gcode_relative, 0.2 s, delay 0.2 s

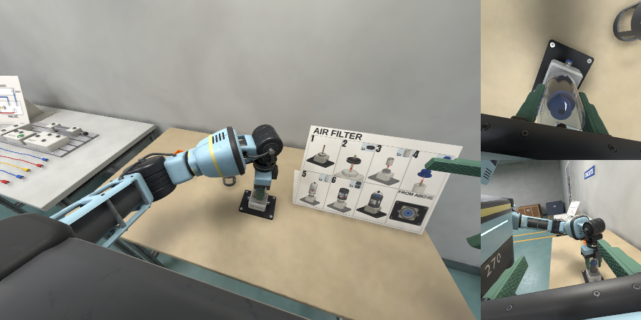R 342 -231 1226, 6 100 -7, 99 -5 9, 110. L 494 46 952, 0 0 -100, 99 15 0, 50. Base. Head 15 42. Camera 141 22 1409, 71 20 -67, 26 -96 0

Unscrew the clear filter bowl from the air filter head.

T2 G91 G1 X-0.2 Y0.8 Z0.0 A0.0 B0.0 C0.2 S65.3
